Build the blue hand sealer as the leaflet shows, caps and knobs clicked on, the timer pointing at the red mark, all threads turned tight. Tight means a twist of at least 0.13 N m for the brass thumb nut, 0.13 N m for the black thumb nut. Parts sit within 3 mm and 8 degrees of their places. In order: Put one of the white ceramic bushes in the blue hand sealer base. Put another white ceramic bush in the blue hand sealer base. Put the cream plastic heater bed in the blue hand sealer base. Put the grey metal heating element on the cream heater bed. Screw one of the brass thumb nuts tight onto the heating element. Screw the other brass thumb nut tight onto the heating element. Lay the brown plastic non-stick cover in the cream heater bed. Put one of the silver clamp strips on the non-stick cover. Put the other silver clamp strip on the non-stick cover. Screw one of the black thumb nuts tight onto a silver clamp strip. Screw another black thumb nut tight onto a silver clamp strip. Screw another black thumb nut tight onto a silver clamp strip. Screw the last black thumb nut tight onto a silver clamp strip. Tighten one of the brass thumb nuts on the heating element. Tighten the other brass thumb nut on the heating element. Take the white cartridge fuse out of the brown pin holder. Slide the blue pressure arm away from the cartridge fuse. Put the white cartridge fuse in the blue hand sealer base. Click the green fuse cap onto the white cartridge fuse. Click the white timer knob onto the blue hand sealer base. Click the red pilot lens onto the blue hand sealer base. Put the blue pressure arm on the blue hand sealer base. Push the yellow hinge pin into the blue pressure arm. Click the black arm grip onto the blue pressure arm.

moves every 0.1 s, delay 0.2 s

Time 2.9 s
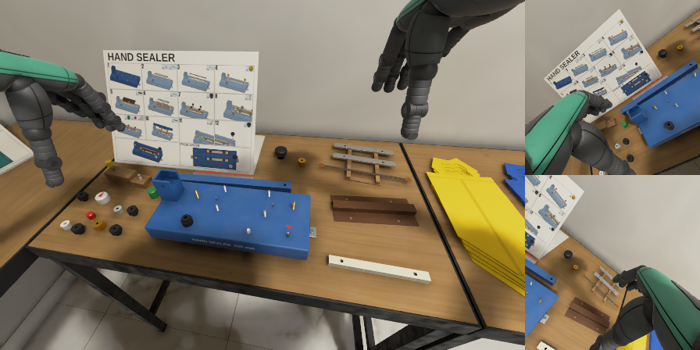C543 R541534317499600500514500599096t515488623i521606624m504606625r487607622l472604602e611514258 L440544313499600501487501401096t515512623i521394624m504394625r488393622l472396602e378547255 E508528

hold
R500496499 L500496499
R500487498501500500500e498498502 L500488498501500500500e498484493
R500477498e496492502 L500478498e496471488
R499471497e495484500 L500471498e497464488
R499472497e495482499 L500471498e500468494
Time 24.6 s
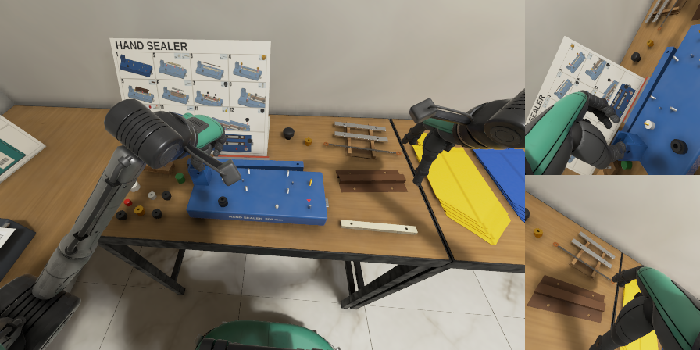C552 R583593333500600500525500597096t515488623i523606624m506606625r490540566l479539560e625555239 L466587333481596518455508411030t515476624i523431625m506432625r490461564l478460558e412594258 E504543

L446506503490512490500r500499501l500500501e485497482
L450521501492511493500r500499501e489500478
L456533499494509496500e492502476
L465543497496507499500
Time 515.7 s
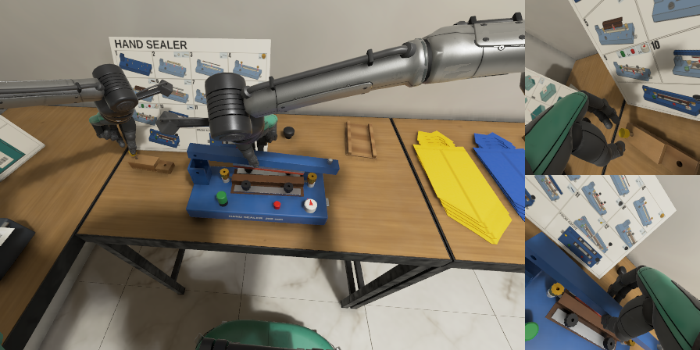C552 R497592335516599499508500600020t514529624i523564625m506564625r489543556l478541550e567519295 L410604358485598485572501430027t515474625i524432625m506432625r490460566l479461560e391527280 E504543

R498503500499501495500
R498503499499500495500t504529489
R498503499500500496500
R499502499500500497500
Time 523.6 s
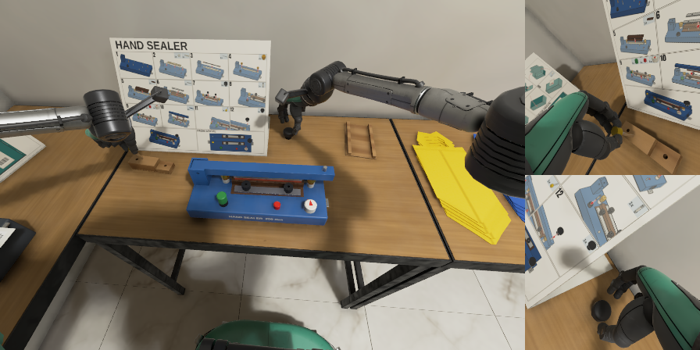C552 R522614387500600499457501590047t515516624i523577625m507577625r490540566l478539559e573544295 L417601351491598520574520436007t515463624i524440625m505441625r490458556l478459551e383531269 E504543

L513501484520498496500i498508497r500499500
L512502483520498496500
L513502484519498496500e498515495
L513502485519498497500e499517498
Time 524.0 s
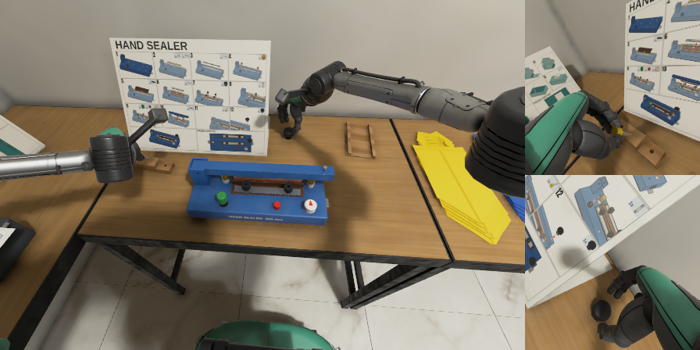C552 R522614387500600499457501590047t515516624i523577625m507577625r490540566l478539559e573544295 L423601346495588546577533446007t515463624i523440625m505441625r490457556l478459551e380535264 E504543

L512502485519498497500e502518501
L513502485520498496500e504518504
L513502485520498496500e506520506
L514503484520498496500e508524507
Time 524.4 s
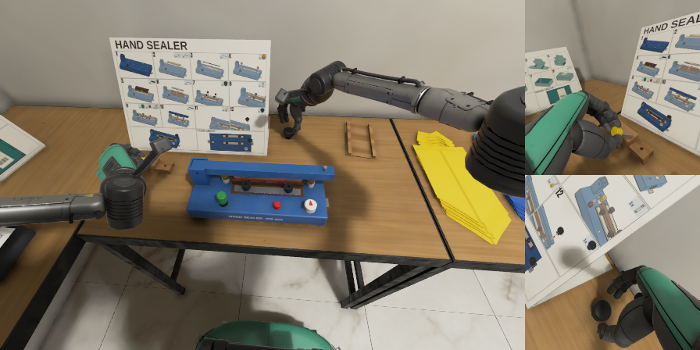C552 R522614387501600500457501590047t515516624i523577625m507577625r490540566l478539559e573544295 L428601340497573569581542459007t515463624i523440625m505441625r490457556l478459551e381542264 E504543

L516503483520498497500e510528508
L520503479520498497500e514533509
L524503476519498497500e516539506
L524503477515499498500e514544492
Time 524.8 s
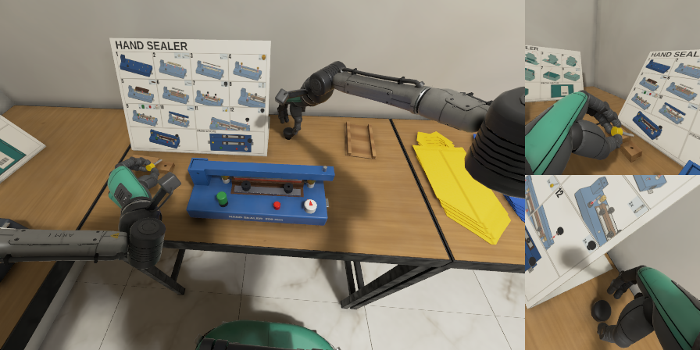C552 R522614387500600500457501590047t515516624i523577625m507577625r490540566l478539559e573544295 L435602333498550586584548474007t515463624i523440625m505441625r490457556l478459551e385553267 E504543

L521502480512499499500e511546478
L518501481510499499500e510544471
L518502480509499499500e513541471
L526503475511499500500e521545467
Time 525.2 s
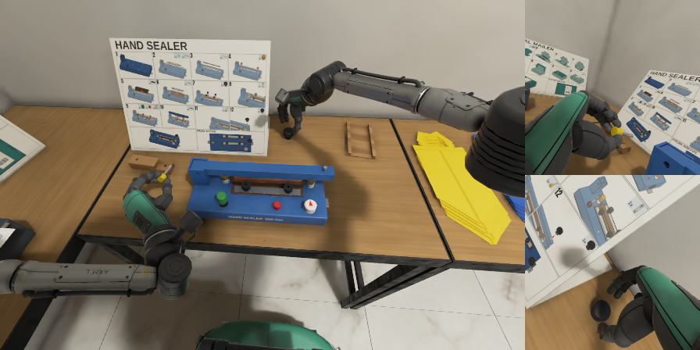C552 R522614387500600500457501590047t515516624i523577625m507577625r490540566l478539559e573544295 L444602325497533594585550485007t515463624i523440625m505441625r490457556l478459551e390572261 E504543

L535503467514499500500e531549462
L536504472514499500500e534543469
L531503485512499499500e532531483
L521501501507500500500e522518494
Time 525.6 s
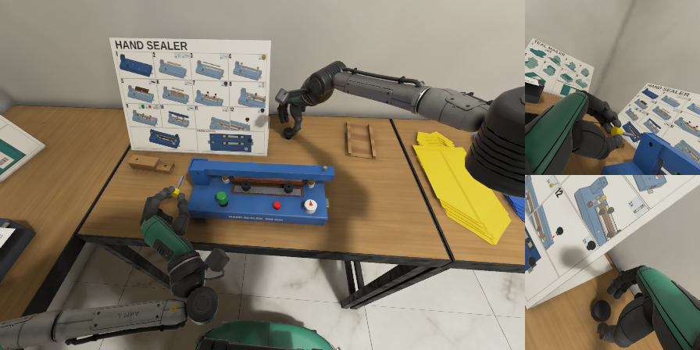C552 R522613387500600500457501590047t515516624i523577625m507577625r490540566l478539559e573544295 L458603313495515599586552497007t515463624i523440625m505441625r490457556l478459551e401590248 E504543

L510500510503500500500t500487495m501507497e511508498
L502500510e504502499
hold
hold
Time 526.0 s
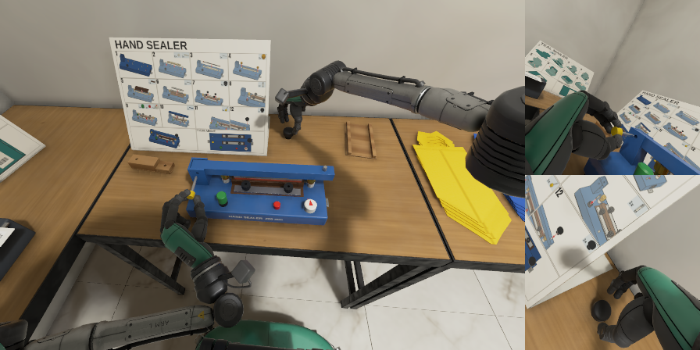C552 R522614387501600500457501590047t515516624i523577625m507577625r490540566l478539559e573544295 L462603316494510599586552500007t514463624i523441625m507441625r490457556l478459551e408595246 E504543

hold
hold
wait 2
L501500500
hold
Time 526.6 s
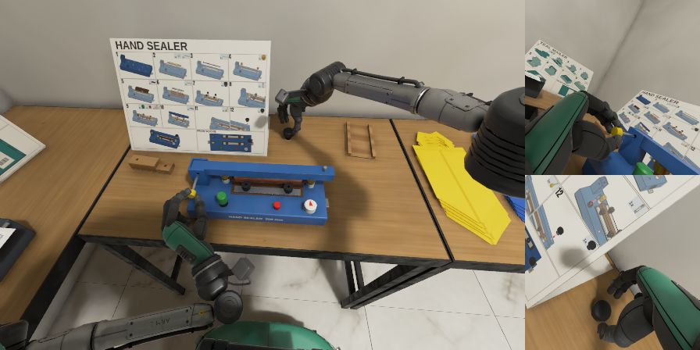C552 R522614387500600500457501590047t515516624i523577625m507577625r490540566l478539559e573544295 L462603316495510599586551499007t514463624i523441625m507441625r490457556l478459551e408595246 E504543

hold
Lt502487496
hold
L499500500
L498499501500501500500
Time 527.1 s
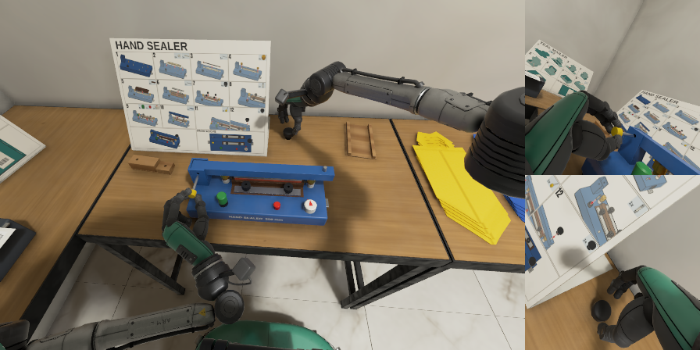C552 R522614387500600500457501590047t515516624i523577625m507577625r490540566l478539559e573544295 L462603316495510599586551499008t514464624i523441625m507441625r490457556l478459551e408595246 E504543

L498499502e498501494
L499499504e501503492
L501500504e503504493
L501499505e503503495
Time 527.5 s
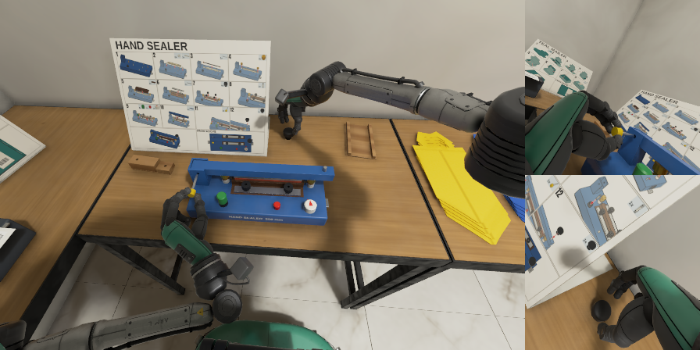C552 R522614387500600500457501590047t515516624i523577625m507577625r490540566l478539559e573544295 L461603316496511599586551498008t514464624i523441625m507441625r490457556l478459551e408595244 E504543

L501500504e503502496
L500500502e501501498
hold
hold
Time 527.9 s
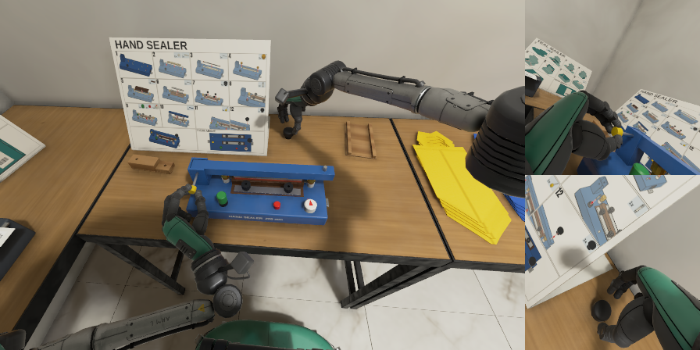C552 R522614387501600500457501590047t515516624i523577625m507577625r490540566l478539559e573544295 L462603318495511599586551498008t514464624i523441625m507441625r490457556l478459551e409596242 E504543

hold
R500502500 L500499502t502484494i499508497
R499504499 L500499503t502480493i499510497m499509496e503502495
R499507499 L500500505e504503493
R499508499 L501500506i498510496m499510495e505503494
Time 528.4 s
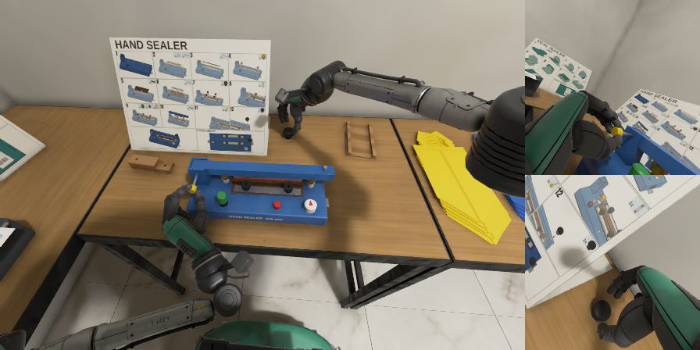C552 R522614387500600499457501590047t515516624i523577625m507577625r490540566l478539559e573544295 L462603319496510599586552498007t515463624i524441625m507441625r490457556l478459551e409596242 E504543

R500509500 L501499509t503481493e505504497
R500509500t500503500i500498500m499497500 L501499512e506504498
R501508500t500505500i500496500m499495500 L501500513e506504499
R500505500m500495500 L501499513e506503499
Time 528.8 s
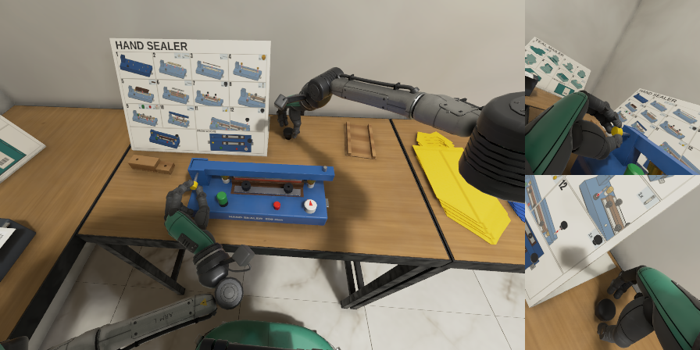C552 R521618387500600499457501590046t515516624i523577625m507577625r490540566l478539559e572546295 L462603322496511599586552498006t515463624i524441625m506441625r490457556l478459551e411598240 E504543

Rt500504500i500496500m500495500 L500500511e506503498
Rt500504500i500496500m500495500 L501500508t502485495i498507498m500507497e506503497
Ri500496500m500495500 L500499505t501495498i499503499m500503499
Rt500504500i500496500m500495500 L500499502t500501500i500499500m500499500
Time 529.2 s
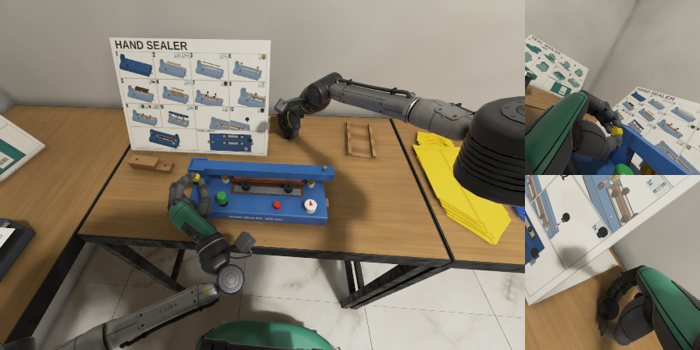C552 R521620387501600500457501590036t515521624i523573625m506571625r490540566l478539559e571547295 L462603327495511599586552498006t515463624i524441625m506441625r490457556l478459551e414599240 E504543

Rt500499500i500496500m500500499 Lt500501500m500499500
Ri500496500m500501499 L500500500t500501500i500498500m500498500
R501499500i500496500m500501500 Lt500502500i500498500m500498500
R501497500t501507499i500500499m500497500 L500500499t500507500i500494500m500494500r500501501l500501501
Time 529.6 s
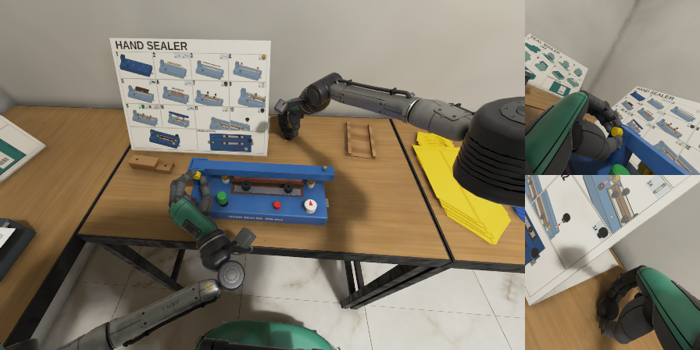C552 R521620387501600500457501590032t515521624i523568625m506569625r490540566l478539559e571547295 L462603328495511599586552498010t515465624i524440625m506440625r490457556l478459551e414599240 E504543

R500493500t501514497i500498499m500494498r500500497l501500498 L500500495t500510500i500493500m500493500r500502504l500501504
R500490500t501512498m500495498 L499500491i500495500m500496500l500501503
R500489500t501511498i499495499m500494498r500500497l501500497 L499499488t500503500i500499500r500503504l501501506
R500489500t501512498i499493499m500493498r500500497 L498499488t501502500i500499500m500498500r500501505
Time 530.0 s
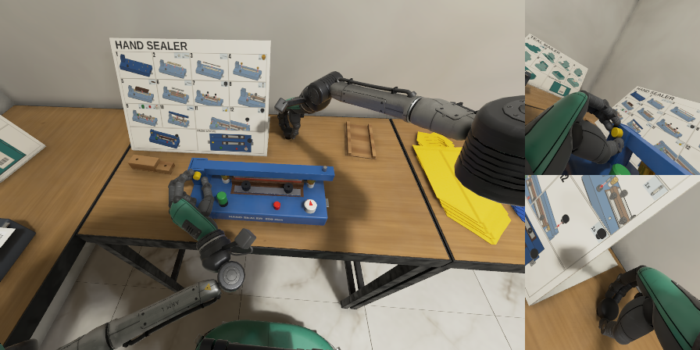C552 R521618387500600500457501590029t515524624i524568625m506568625r490540564l479539558e572546295 L462603327495511599586552498025t515473624i524433625m506433625r490459559l478460554e413599238 E504543

Rt501513497r500500497l501500498 L494499494499502500500t501506500i500493500m500492500l501501504
Rt501514497i499493499m500492498r500500497l500500498 L486498501497504500500t500512500i499487500m500487500r500499503
Ri499493498r500500497l500500498 L473497508494508501500t500515500i499485500m500486500r500500502
Rl500500498 L461495512491512501500
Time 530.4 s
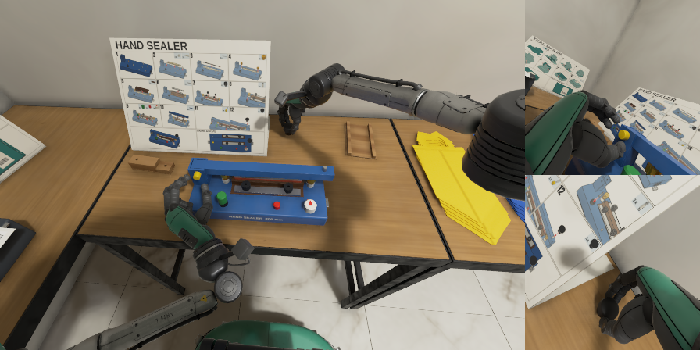C552 R521615387500600500457501590028t515524624i524567625m506568625r490540561l479539555e572545295 L460603324497512599586552496035t515478624i524428625m506428625r490460564l479461559e409597236 E504543

Rr500501498l500501498 L454494513490514501500i500495500m500495500r500500501
R500499499 L452493514489515502500
L451493515489515503500e447419510
Rt501515497r499501499l500501499 L453493514489514503500e459415512
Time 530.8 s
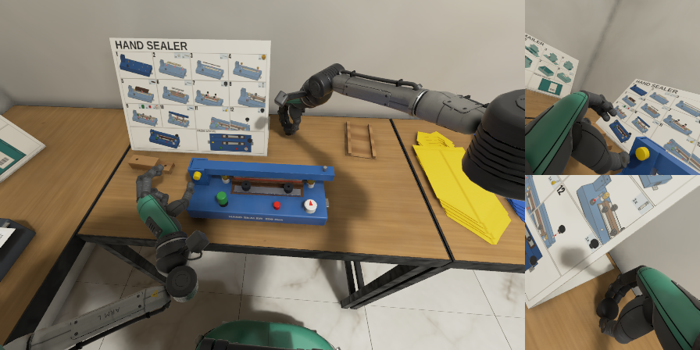C552 R521615387500600500457501590028t515524624i524567625m507567625r491541558l479540553e573545295 L445601328514524596582551475060t515491624i523416625m506416625r490460566l479461559e387577235 E504543

L464494511492510502500e477440502
L479496507495507502500e491472489
Rr500501499l500501499 L487498504497505501500e497492481
L487497504497504502500e499497478
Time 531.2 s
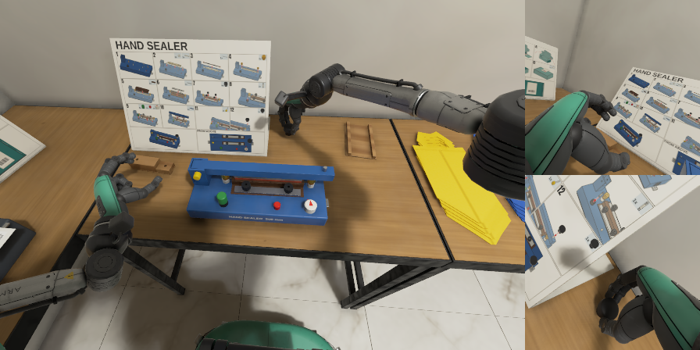C552 R521615387500600499457501590028t515524624i524567625m507567625r490541557l478541552e573545295 L429599333530537588574549454060t515491624i523416625m506416625r490460566l479461559e375552236 E504543

L485497504497503502500e499497479
L485496504498503502500e500497481
L485497505498504501500e501499480
L477495509496507502500e504503470
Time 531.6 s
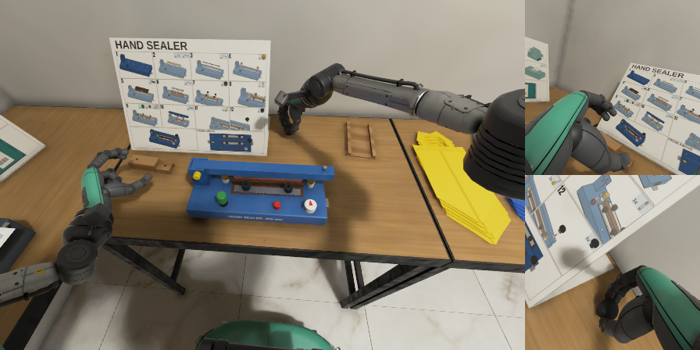C552 R521615387500600500457501590028t515524624i524567625m507567625r490542556l478542551e573545295 L424599335534542584570548447060t515491624i523416625m506416625r490460566l479461559e375550228 E504543

L465494512493510503500e506504462
L465494509493510503500e508507468
L475495506495507502500e507509478
L488498503498504502500
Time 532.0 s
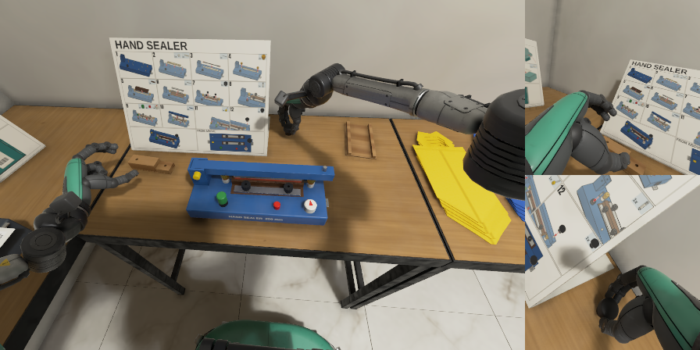C552 R521615387500600499457501590028t515524624i524567625m507567625r490542556l478542551e573545295 L413598338542550576562545436060t515491624i523416625m506416625r490460566l479461559e377551215 E504543

L496499502
hold
L501499500
hold
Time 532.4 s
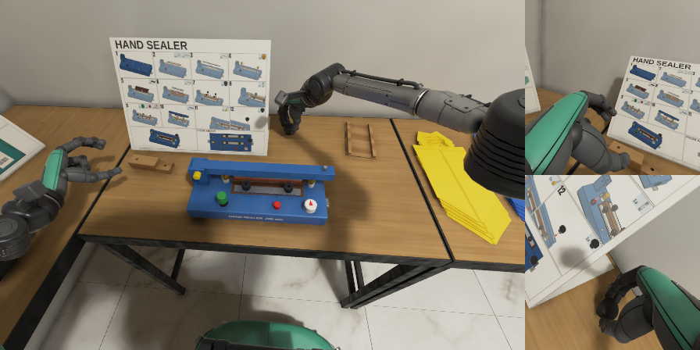C552 R521615387500600500457501590028t515524624i524567625m507567625r490542556l478542551e573545295 L408597339545553572558545431060t515491624i523416625m506416625r490460566l479461559e378553213 E504543

R501497495e505493500
R503493489500499500500
R506486478500498499500
R509480467499497499500
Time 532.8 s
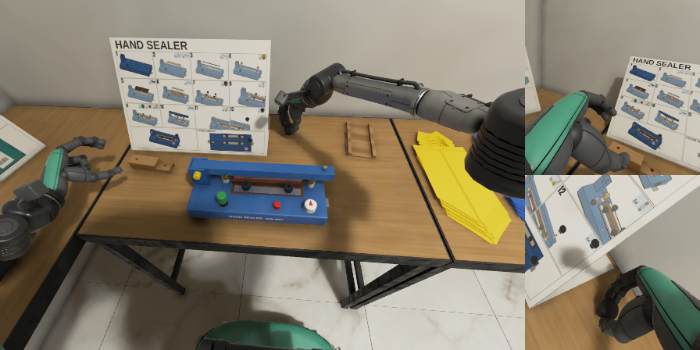C552 R522614386501600500457501590028t515524624i524567625m507567625r490542556l478542551e576542294 L408597339545553572558545432060t515491624i523416625m506416625r490460566l479461559e378553213 E504543

R511474459499496499500t501516496r500501499
R512472455499495499500t501518495i499492498m499491497e542475480
R512472453499495499500t501520494i499491497m499490496
R512472453499496499500t501521494
